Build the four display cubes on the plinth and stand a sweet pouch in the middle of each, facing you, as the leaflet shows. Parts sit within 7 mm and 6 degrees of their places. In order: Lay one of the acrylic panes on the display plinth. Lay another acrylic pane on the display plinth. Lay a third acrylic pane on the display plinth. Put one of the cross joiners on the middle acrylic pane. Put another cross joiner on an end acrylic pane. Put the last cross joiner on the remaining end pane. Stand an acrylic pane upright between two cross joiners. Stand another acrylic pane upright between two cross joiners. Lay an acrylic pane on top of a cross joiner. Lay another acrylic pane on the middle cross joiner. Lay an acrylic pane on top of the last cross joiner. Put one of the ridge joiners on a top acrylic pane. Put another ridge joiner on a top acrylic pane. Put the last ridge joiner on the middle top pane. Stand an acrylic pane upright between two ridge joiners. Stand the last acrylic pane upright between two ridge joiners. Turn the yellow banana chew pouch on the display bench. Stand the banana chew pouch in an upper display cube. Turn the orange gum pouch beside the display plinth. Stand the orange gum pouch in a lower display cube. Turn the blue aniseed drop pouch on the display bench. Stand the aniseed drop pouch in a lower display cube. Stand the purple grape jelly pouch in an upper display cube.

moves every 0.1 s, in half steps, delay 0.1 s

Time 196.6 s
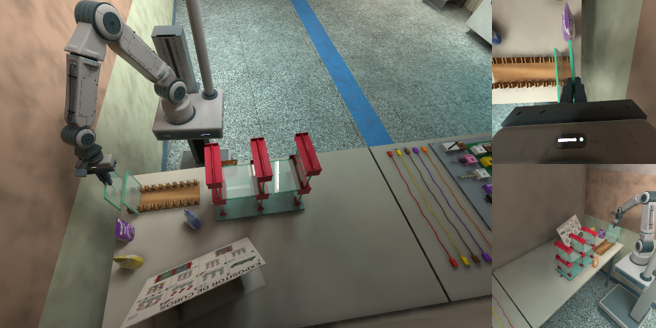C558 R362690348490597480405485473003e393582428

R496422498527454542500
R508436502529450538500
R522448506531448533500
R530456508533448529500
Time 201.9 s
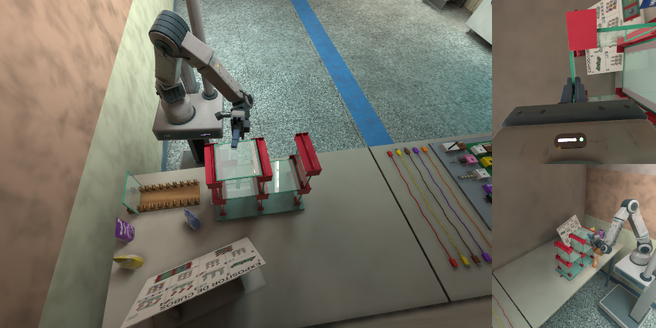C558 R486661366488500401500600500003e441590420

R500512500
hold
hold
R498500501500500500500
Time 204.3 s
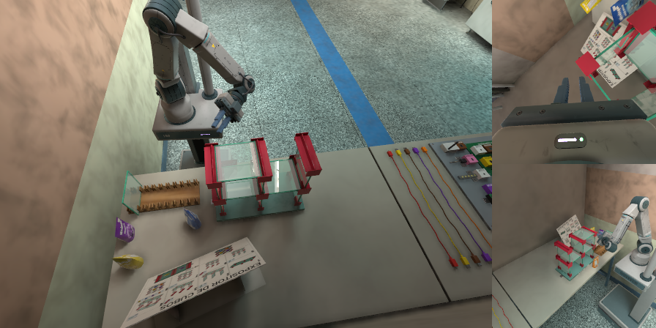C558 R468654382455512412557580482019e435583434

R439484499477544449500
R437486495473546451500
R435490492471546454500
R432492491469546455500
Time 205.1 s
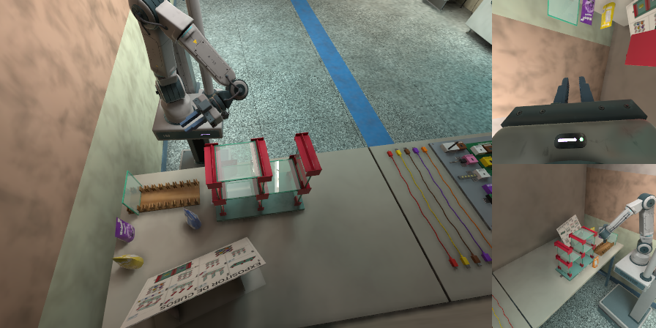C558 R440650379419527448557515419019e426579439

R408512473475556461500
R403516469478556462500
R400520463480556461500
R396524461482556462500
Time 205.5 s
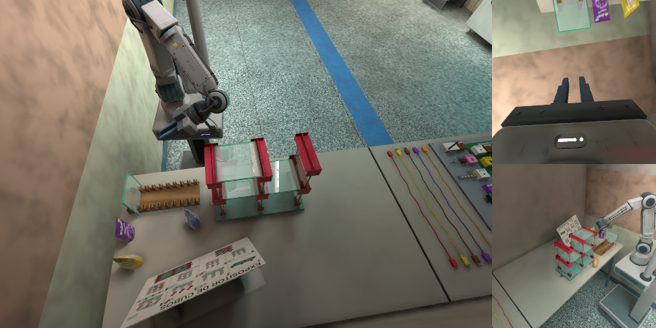C558 R418653372414547480515486402019e419578439

R394530462481554460500
R396536465478552458500
R406542469473550458500
R414548472469548458500
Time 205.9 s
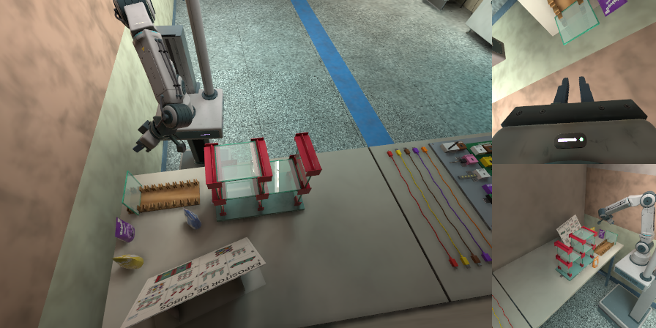C558 R399660365426567501476475406019e415578437

R426556469469546458500
R434560467469548458500
R441564467471550459500
R446568467473550458500
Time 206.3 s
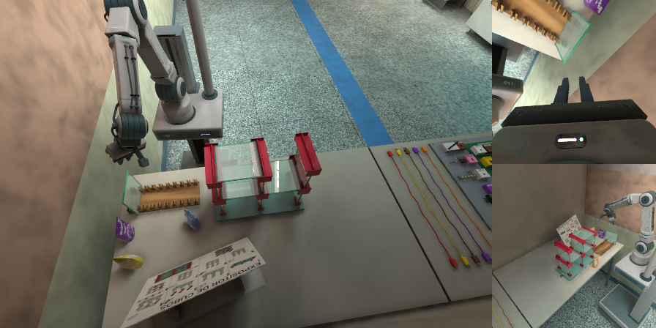C558 R383673358455589506433470432019e407580432

R451572471478552458500
R455576475480554458500
R466582481483552459500
R476582486485548462500
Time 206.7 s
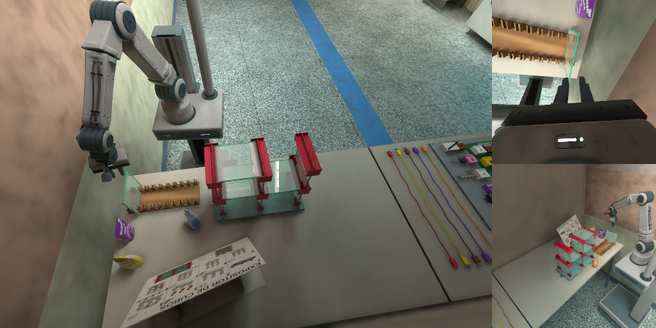C558 R375687353481598505409484463019e401583425

R487572494490536471500e452522470
R496556498493522483500
R503534501
R503514501499502498500
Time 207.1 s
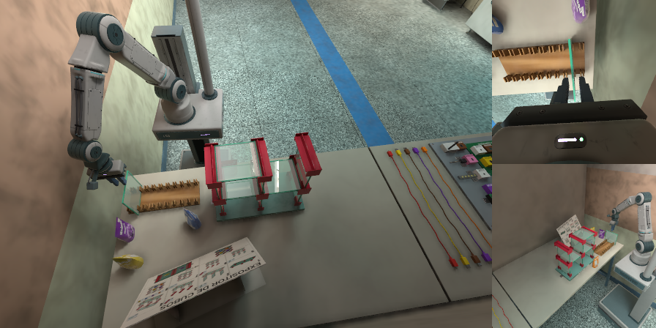C558 R372701351499600500401500486019e392587418

hold
hold
hold
hold
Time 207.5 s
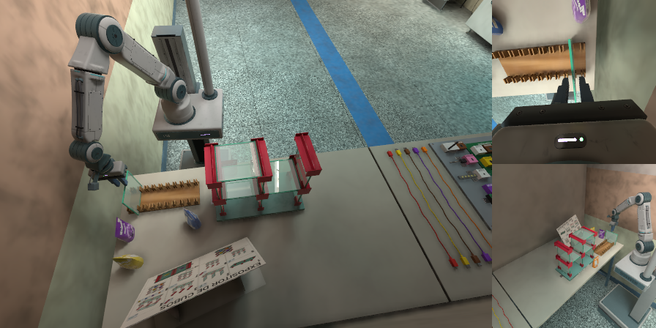C558 R372701351500600500401500486019e391588417

R501514502
R501530502
R501542502502500499500
R500542500
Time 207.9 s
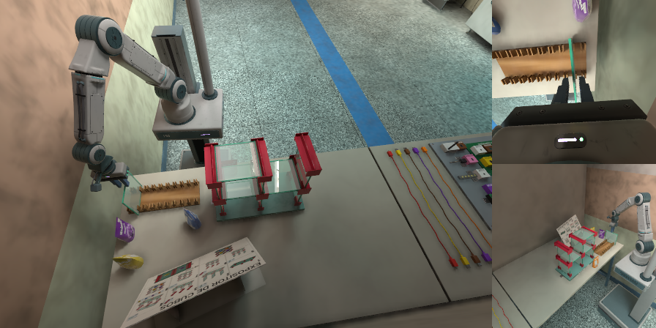C558 R373705352500600500401500486019e391588416

R498536501
R500526500
R500514500
hold
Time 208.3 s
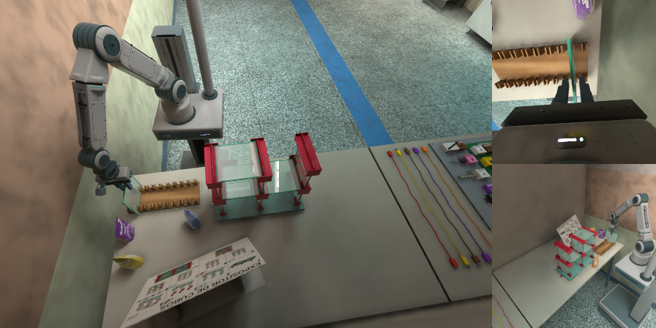C558 R373712352500600501401500486019e389591411

hold
R500500500500500500480
hold
hold
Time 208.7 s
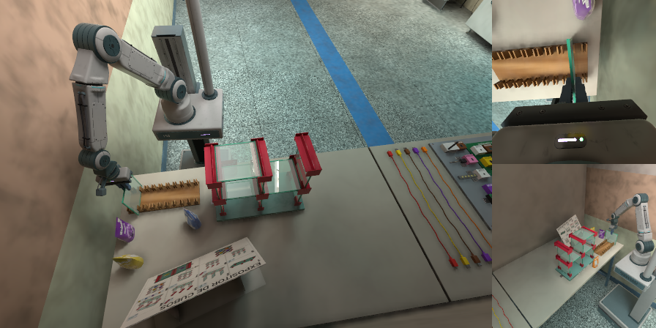C558 R373712352500600501401500486003e389591411

hold
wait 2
R500476500
R500448500
R500424500498500504500
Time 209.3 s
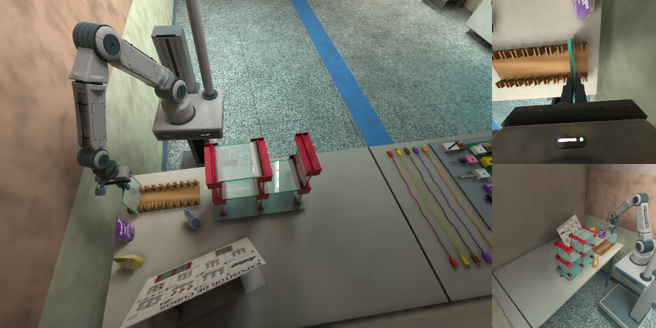C558 R373708351500600501401500486003e390590414

R504420500498500508500
R522426494498500517500
R543436491496502525500
R568434486494502534500
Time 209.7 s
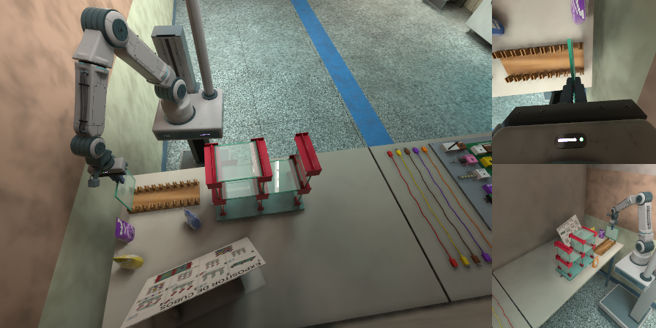C558 R375694351492600499401492486003e395585421

R585430483490502538500
R597430480488500539500
R602436480485498539500
R607438484482494536500
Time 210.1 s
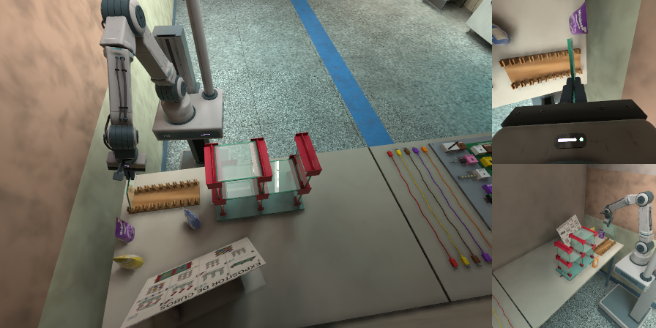C558 R393680347465594492407465488003e408581428

R610442489481492534500
R611440496479488531500
R610440498478486529500
R611440504477484528500
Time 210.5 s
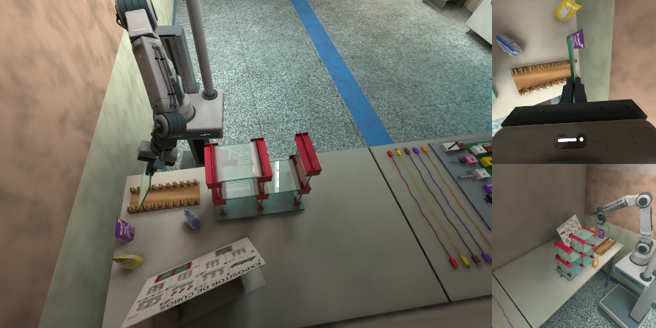C558 R416668346445580476419442489003e417580432

R612440509476482526500
R612442513477480525500
R612444521478478522500
R616448527478476522500
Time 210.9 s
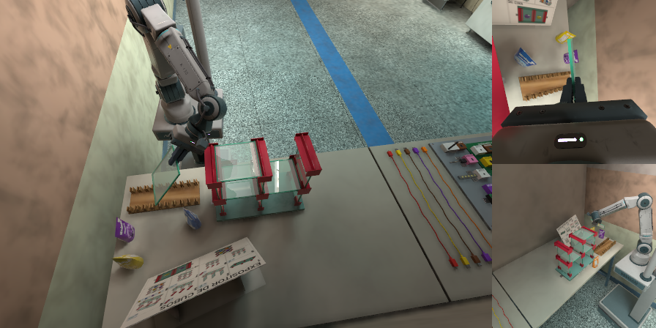C558 R439655348437564456433426490003e424580434

R616452532476474523500
R616458536476470523500
R617464538477466525500
R619472542477462525500
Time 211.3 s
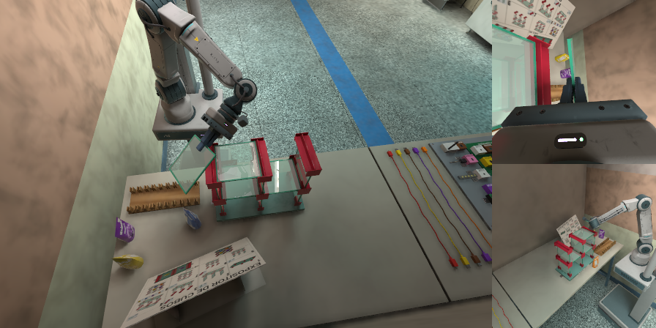C558 R463646355439544434448415491003e431581436

R623482540477460528500
R626494538476456530500
R630502536479452531500
R630512536480448530500
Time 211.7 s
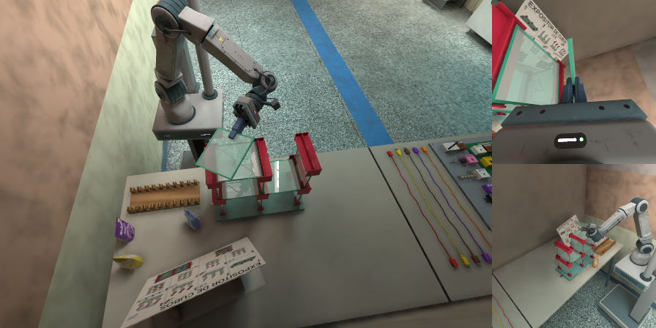C558 R489643363456520413469405494003e441584436

R628520537480448530500
R625530536484446528500e551526489
R619536537487448526500
R593538529492456518500
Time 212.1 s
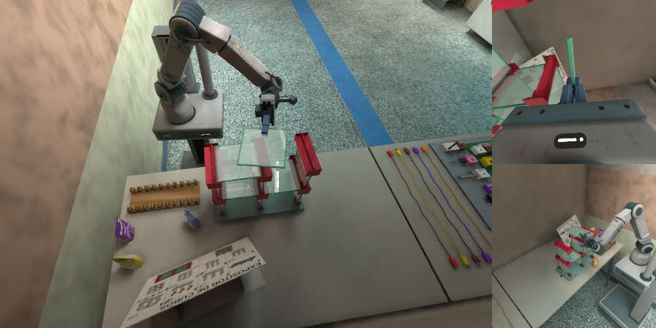C558 R519648372494502400493400499003e455591434

R569536520496464514500
R538536498498478508500
R516532484500488504500
R504522484
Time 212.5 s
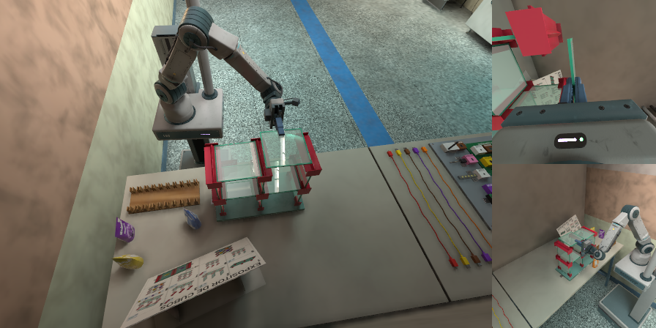C558 R529655374512500401500400500003e458593433

R499506491500498500500
hold
R497500499
R500500500
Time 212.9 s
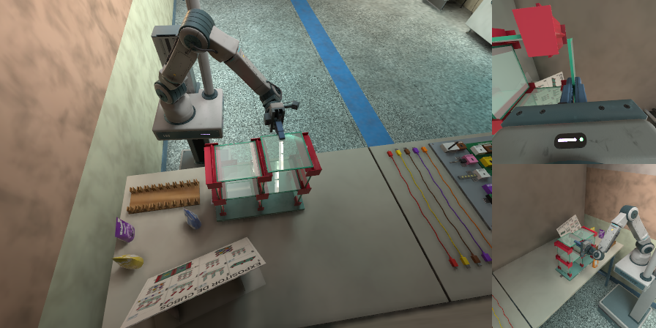C558 R529657372513500401500400500003e459594432

hold
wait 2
R498500501
R498504501
R498506501
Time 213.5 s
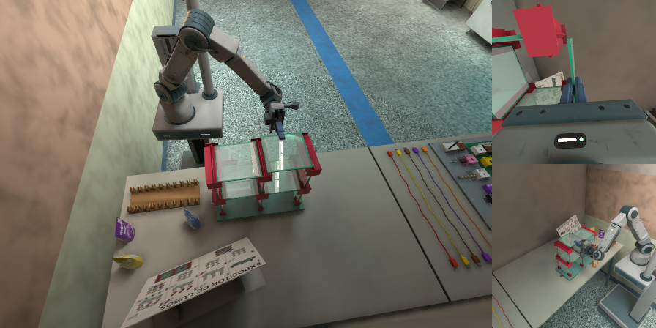C558 R529657372513500401500400500003e459594432

R498506501
R500506500500498500500
R500510500
R500512500
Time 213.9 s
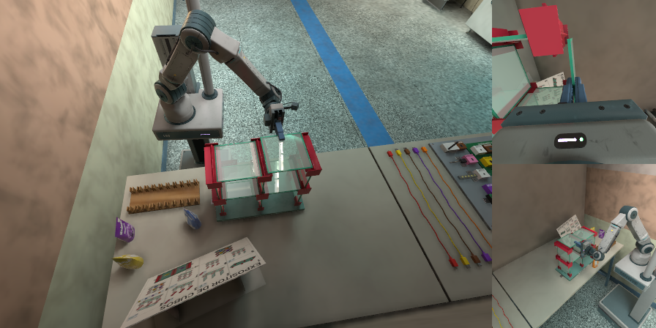C558 R529659373514501401500400499003e460595431

R500512500
R498510501
R498510501
R500510500
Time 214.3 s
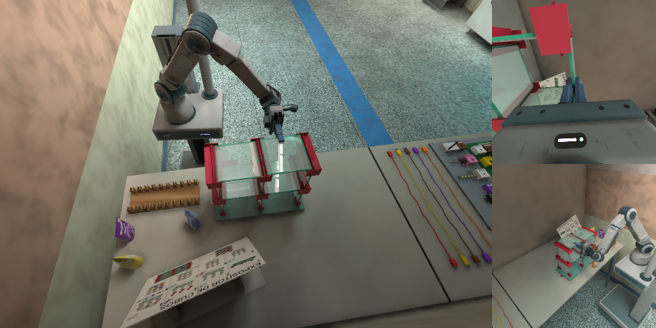C558 R529661373514501401500400499003e461596431

R500508500
R500504500
hold
hold
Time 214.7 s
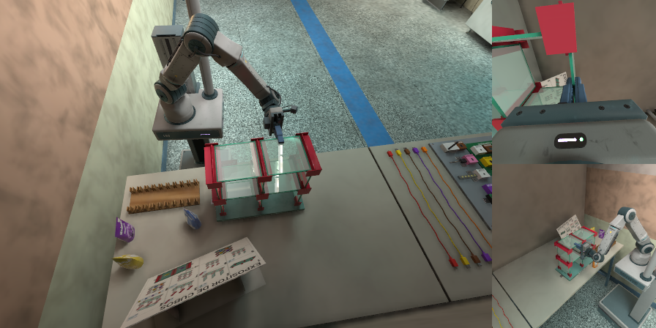C558 R529663373514501401500400499003e462597430

R500500500500500500516
hold
hold
hold
R497500511
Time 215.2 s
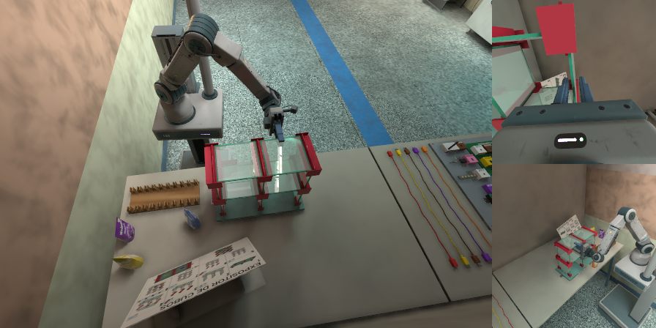C558 R529663373514501401500400499019e462597430

R493500536
R491498556
R491496563502502499500
R485482553505506497526
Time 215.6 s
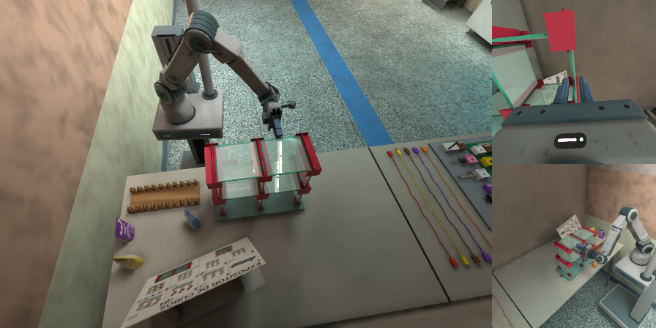C558 R528663380514501401500400499019e462596433

R474460534511512491500
R454436508516520484500
R433422484523530475500
R413424463526540469500
